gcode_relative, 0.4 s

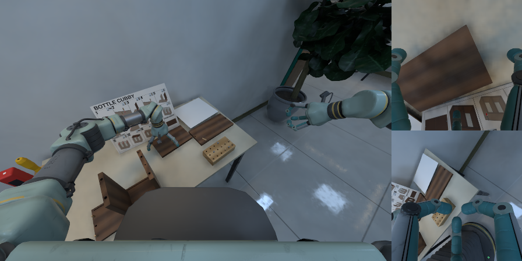R 535 -423 278, 55 35 -76, -59 -48 -65, 19, tips 0 -18 133, 15 9 132, -16 9 132. L 577 197 47, 0 0 -100, -64 77 -1, 142, tips 0 95 138, 82 -47 138, -83 -48 139. Base. Head 0 49. Camera 104 -2 691, 66 0 -76, 0 -100 0

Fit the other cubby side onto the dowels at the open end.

T1 G91 G1 X0.0 Y0.0 Z0.0 A0.0 B0.0 C0.0 S19.8
T2 G91 G1 X2.3 Y-0.2 Z-29.9 A0.5 B0.6 C0.0 S142.1
